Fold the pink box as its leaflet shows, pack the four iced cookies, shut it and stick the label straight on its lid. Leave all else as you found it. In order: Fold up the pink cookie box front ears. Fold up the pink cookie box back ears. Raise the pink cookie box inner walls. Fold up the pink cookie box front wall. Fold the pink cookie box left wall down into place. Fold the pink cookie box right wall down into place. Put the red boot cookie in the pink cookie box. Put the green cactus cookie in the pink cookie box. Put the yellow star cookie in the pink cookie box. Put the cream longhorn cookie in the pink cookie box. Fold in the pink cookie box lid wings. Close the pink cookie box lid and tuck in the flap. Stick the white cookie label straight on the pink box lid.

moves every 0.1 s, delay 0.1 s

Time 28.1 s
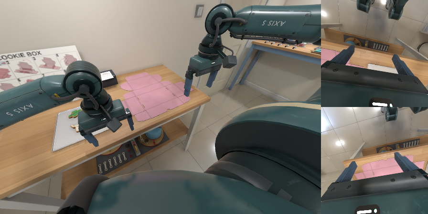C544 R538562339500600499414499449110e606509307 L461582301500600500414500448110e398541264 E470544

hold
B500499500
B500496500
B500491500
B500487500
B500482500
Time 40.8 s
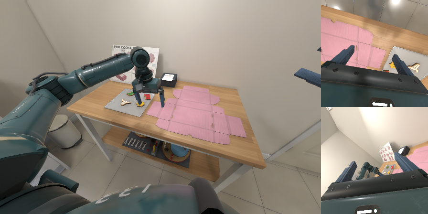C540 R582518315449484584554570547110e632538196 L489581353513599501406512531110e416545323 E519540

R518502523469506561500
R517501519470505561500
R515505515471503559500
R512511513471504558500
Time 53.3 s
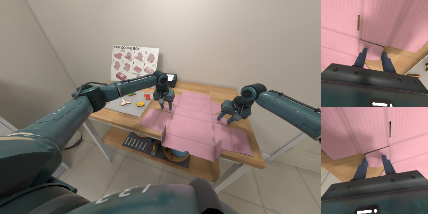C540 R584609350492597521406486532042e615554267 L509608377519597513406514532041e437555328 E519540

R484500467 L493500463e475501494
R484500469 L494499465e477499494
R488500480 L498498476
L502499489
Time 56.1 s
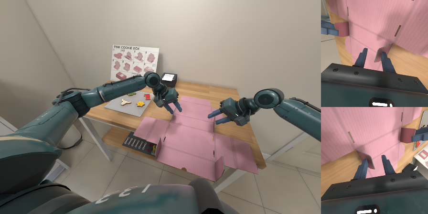C540 R561596341455583533420446527041e621558257 L523595355556583499420554527040e425559324 E519540

R482525506 L518525494
R490517504 L510517496
L504507498
R500501500 L501500500500500499500
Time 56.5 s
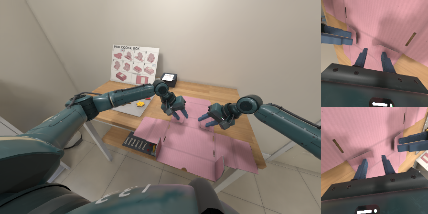C540 R553604343455583533420446527041e617563261 L531604353556583499420554527040e431563325 E519540

L500500500
R500498500 L500497500500500500500
R499479500499499499500e501487505 L500479500500501502500
R500460498497499498500e501476509 L499460500499501504500
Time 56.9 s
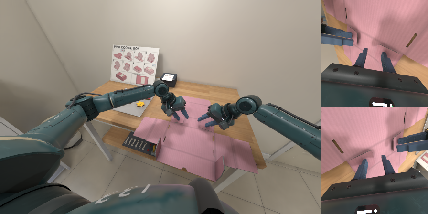C540 R553604344455583533420446527041e617563261 L531604353556583499420554527040e431563325 E519540

R507455488496498498500 L487455496498502504500
R516465476496498500500 L472466492497502503500
R525479466497498502500 L458480488497502501500e464489492
R529490460497498503500 L452491486496502500500e456493486
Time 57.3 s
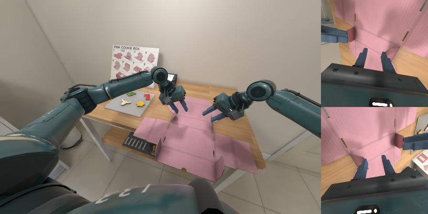C540 R556589339456585528419449528041e620554260 L526588351552585496419551527040e429555326 E519540

R531498456497498503500 L449498485496503500500
R532503456497498502500 L447503486496503500500
R532508456498498502500 L447508486497502500500
R532512458498498502500 L448512487497501500500
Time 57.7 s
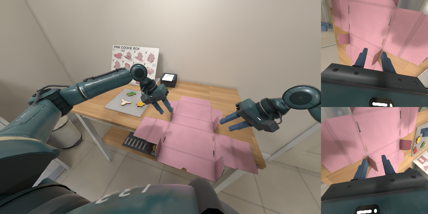C540 R569587322453585524420447528041e629553242 L505586345552585490420553528040e410554319 E519540

R532514458498498501500 L450514487497501500500
R532515459498498501500 L450515487497502500500
R532515459498499501500 L450515487
R531516460497499501500 L452516488498501501500
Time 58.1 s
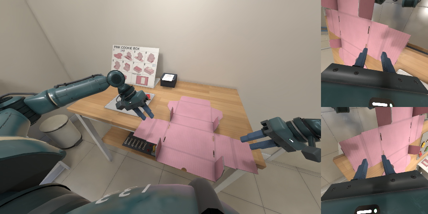C540 R583592304450584521420446527041e634551221 L484592339552584486420554527040e393552305 E519540

R524522465 L460522488498501501500
R515529474498499501500 L472529489498501500500
R501536487 L491536490
R491537499 L506536493
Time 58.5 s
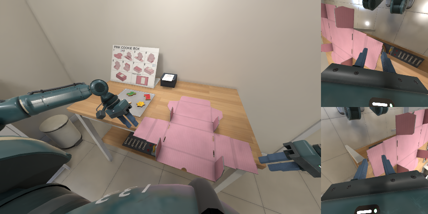C540 R593601290449584518421445527041e634546206 L467601334552584483421555527040e383549293 E519540

R491525503 L509525496
R496509502 L504509499
hold
hold
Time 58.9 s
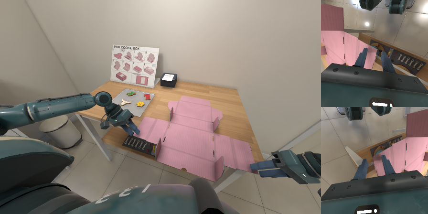C540 R590611290448584518421445527041e634549208 L469611332552584483421555527040e384552294 E519540

hold
hold
R501499500
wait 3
R495500502 L505500498
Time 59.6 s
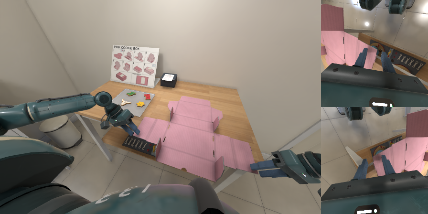C540 R590611290448584518421445527041e634549208 L469611332552584483421555527040e384552294 E519540

R489500504 L510500496
R486500505 L513500495
R487499505 L512499495
R492492504 L508493496
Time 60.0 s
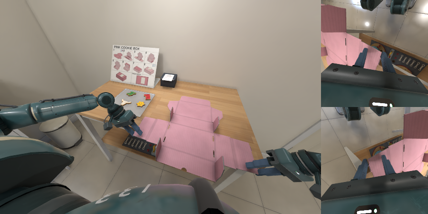C540 R586611291449584518421446527041e634550209 L473611331552584483420554527040e385553295 E519540

R494485502 L505485497
R494480502 L505480498
R492478503 L507477498e502494504
R489475504 L511475497e503494506
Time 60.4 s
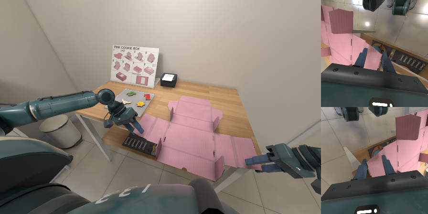C540 R584605292449584518421446528041e634550210 L475605330552584483420554527040e386552296 E519540

R485473504e501496508 L513473495
R481469506e501496513 L518470493
R476466508e501497518 L522466491499501500500
R471464510 L529464490
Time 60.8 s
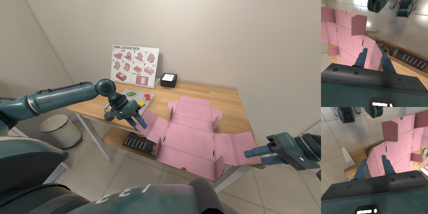C540 R578593294449584518420446528041e635549214 L481593328552584483420554527040e387550299 E519540

R465464512500499501500 L534464488
R459468514 L540468486
R454473516 L545473485
R451483517 L549483483
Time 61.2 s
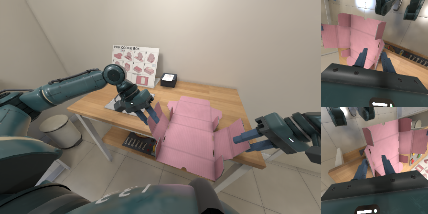C540 R563579299449584517420446527041e634549227 L496579323551584482420554527040e396550309 E519540

R455492516 L545492484
R488498504 L512499496
R524502492 L476502509
R544507484 L456507515e461496473
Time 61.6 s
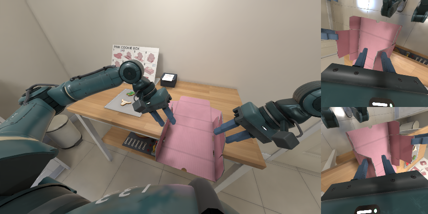C540 R552576303449584517420446527041e630550242 L507576319551584482420554527040e409551318 E519540

R545514484 L455514514e461495470
R543519485e507494455 L458519515
R539520486 L461520514
R525513491 L475513509
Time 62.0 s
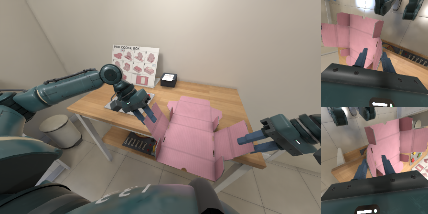C540 R570582296448584517421445527041e634549223 L489582325552584482421555527040e394549307 E519540

L490506503
R501501500
hold
hold
hold
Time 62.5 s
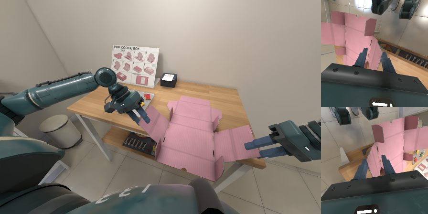C540 R575585295448584517421445527041e635548217 L484584327552584482421555527040e390549302 E519540

R506485501501497499460 L497486498503503501515
R510472503503493498500 L495475494506507502500
R504475509505489497500 L503480485509511502500
R493489514506486496500 L515495477510514503500
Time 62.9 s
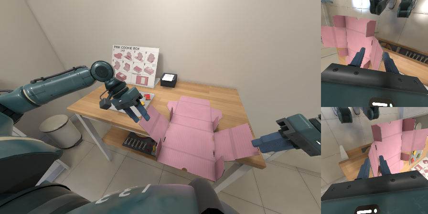C540 R577577297449584516417446518019e635547220 L484577324549586484422551538055e390547303 E519540

R488497518506485495500 L522503474511515503500
R487497519507484495500 L523503474512515503500
R487497518507484495500 L522503473512516503500
R487497518507485496500 L523503473512516504500
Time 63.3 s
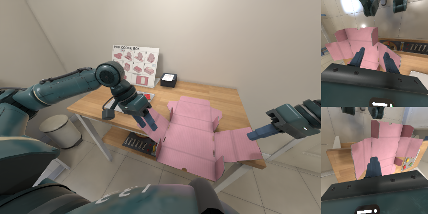C540 R572575304451586513413452493000e633549233 L493579313541591489431539562055e399549311 E519540

R488497519507485496500 L523503474512515503500
R487497519507485496500 L523503474512515503500
R487498518507484495500e491497527 L523503474512516503500
R488499517506485495500 L523504475512516503500
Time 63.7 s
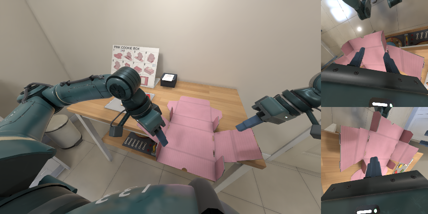C540 R567574311453588511414457473000e630550242 L502580303535593496443525579055e409549319 E519540

R488502517507485495500 L522507475512516503500e546493519
R488508515507485496500 L522510478511515503500e548495515
R488515513507484496500 L521514480512515503500
R489520511506484495500 L521519481512516503500
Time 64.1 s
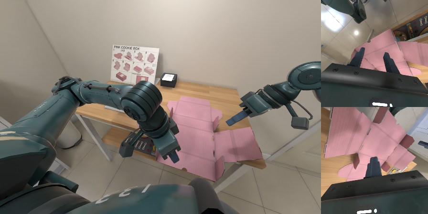C540 R562576317457590510420467450000e626549251 L511583294531595505462508592055e428547327 E519540

R489524510507485495500 L520522483512516503500
R489526509507485495500 L520523484511515503500
R489529509507485496500 L521524484511515504500
R489528509507485496500 L521525484512516503500
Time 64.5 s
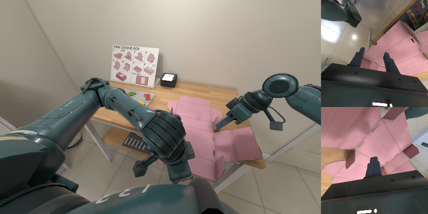C540 R557586321461591509432477430000e623553257 L520592287528595515484490598055e448549330 E519540

R490529508507485495500 L519524487512516503500
R492528507507484495500 L517523491512515503500
R496529504506484495500 L514522502512515503500
R500529502506485495500 L511521513512515503500
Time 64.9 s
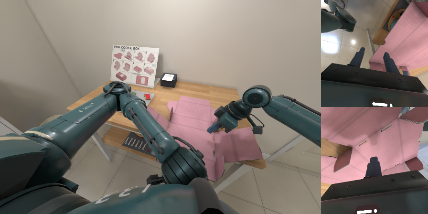C540 R553600325465593509451490413000e618559260 L528604283528592526510470595055e466552327 E519540

R501530500507485495500 L508519522511516503500
R502528500507486496500 L506518524511515503500
R503518500504491498500 L503511517507509502500
R502506500
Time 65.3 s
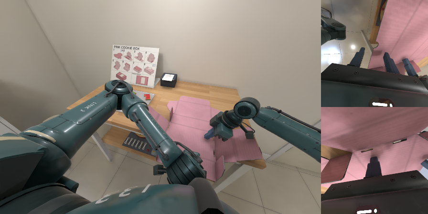C540 R554609325467594511467500406000e618563259 L530610291530589534528458586055e465550328 E519540

hold
L501500501500500500500
hold
L500500500
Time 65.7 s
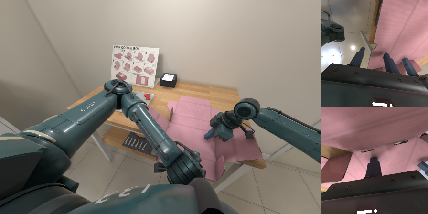C540 R554609325467594511468500405000e618563259 L531611292530589534529458586055e465550328 E519540

L500500501
L503500505
L506500510500499500500
L507500513
L506499513
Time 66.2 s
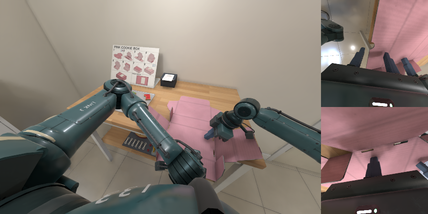C540 R554609325467594511468500405000e618563259 L532610293530589534529458586055e465549328 E519540

L504491509e498490501
L503482506e498486502
L504474509e496483502
L506471514e494482502
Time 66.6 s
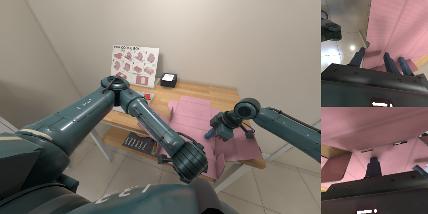C540 R554609325467594512468501405000e618563259 L533607297529589534529458586056e463546329 E519540

Re500498501 L508472522500499500500e491481502
R499507497498500500500e500499501 L510475527498499500500e488484502
L509484525493499502500
L507494518488499504500
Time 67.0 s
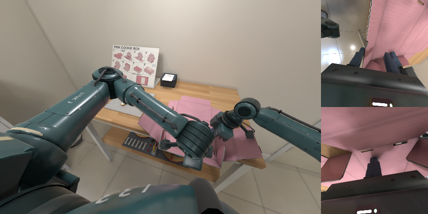C540 R554609325468594512468501405000e619562259 L535596303528590532529460587056e460539330 E519540

L505499514485499505500
L504501511484500505500
L504502510483500505500
L504502509484500504500
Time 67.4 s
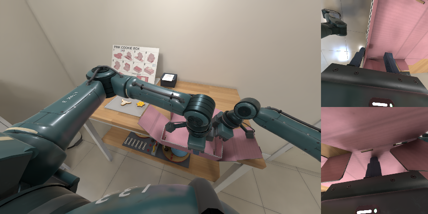C540 R554609325468594512468501405000e619562259 L537595309522597513531481593055e456540330 E519540

L503501506490499502500
L502500503496499501500
L501500501
hold
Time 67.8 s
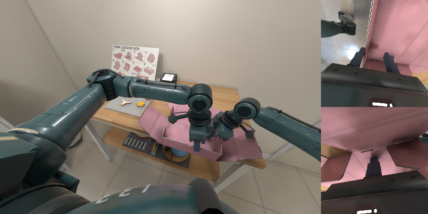C540 R554609325468594512468501405000e619562259 L538595311518598498531497595055e456543330 E519540

R499505497498500500540 L500500500500500500460
R499505497498500500540 L499502498500500500460
R499505497498500500540 L498503496499500500460
R499505497498500501540 L497505494499500500460
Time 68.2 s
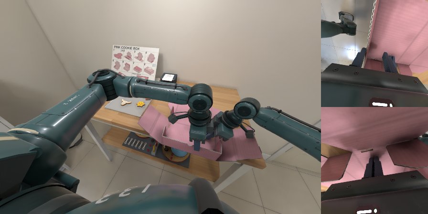C540 R554609326468594512468502405008e618562259 L538596311517598497531497595044e456543330 E519540

R498505497498501501540 L497505494499500501465
R499505497498501500540 L497505494499500501500
R499504497498500500540 L497505494
R499501500499500500540 L497504494499500500500
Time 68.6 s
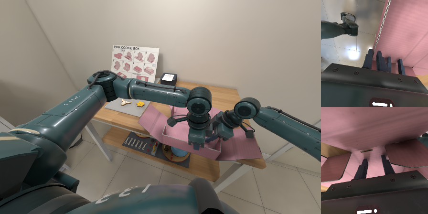C540 R554609326468594512468501405044e618562259 L537597308517598496532499595008e455544330 E519540

R500495504499500500540 L497504495
R504484517499501499533 L498504500499500501500
R509475530499501498500 L500504505
R515482540499500496500 L504504516
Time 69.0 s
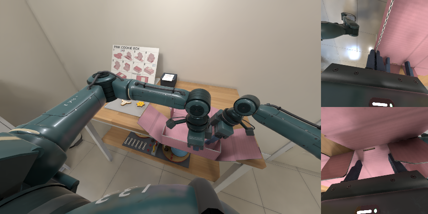C540 R555605330469594511468500405086e616559264 L536597307517598495532499595002e455544330 E519540

R520492546498500494500 L508504525e502498500
R522499548497501493500 L510504529
R521499548498501492500 L511504531
R519500544498500493500 L509506528
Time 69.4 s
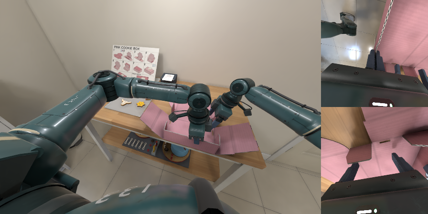C540 R563602349476597507468499405096e604554277 L539598316517598494532500595002e456544330 E519540

R517500538498500494500 L508507524
R511500523499501496500 L504508514
R505501509 L501508507
hold
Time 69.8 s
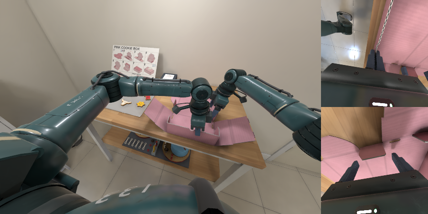C540 R568602361483598505468499405096e594550285 L542598324517598494532500595002e458544330 E519540

hold
hold
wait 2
R500502501
hold
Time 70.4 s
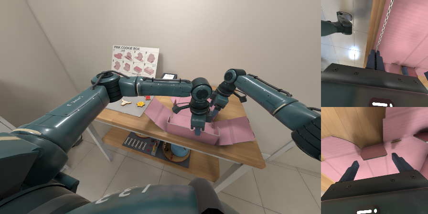C540 R568602361484598506467500405096e594550285 L542598324517598494532500595002e458544330 E519540

hold
R501501501
hold
R507505497500500499500
R518513489499500497500
R520515483499500497500e522505486
